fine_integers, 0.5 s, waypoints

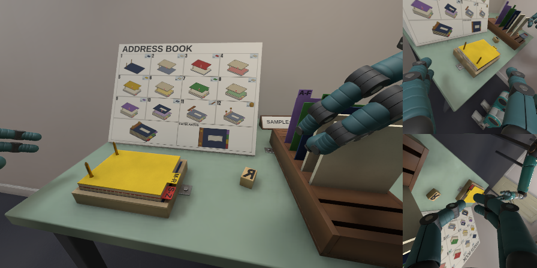R 352 -98 157, 0 76 -64, -61 51 60, 13, tips 0 -16 145, 12 14 146, -12 15 146. L 362 315 106, 52 -73 -44, -71 -66 27, 126, tips 0 75 145, 12 -74 147, -12 -74 147. Base. Head 6 27. Camera 197 10 232, 89 10 -45, 11 -99 0
35181,-9763,15729,-8495,24835,11556,1331,0,-1594,14513,1151,1397,14617,-1151,1496,14640,36212,31458,10610,21164,-7198,11360,12610,0,7514,14544,1152,-7409,14653,-1152,-7409,14653,0,0,0,1114,4658

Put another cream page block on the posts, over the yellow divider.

36660,-19081,19023,-14336,21677,6529,1355,0,-1557,14465,1151,1430,14628,-1152,1506,14635,36217,31457,10647,21163,-7203,11366,12610,0,7515,14544,1151,-7410,14652,-1152,-7410,14652,-18,2,0,1120,4658
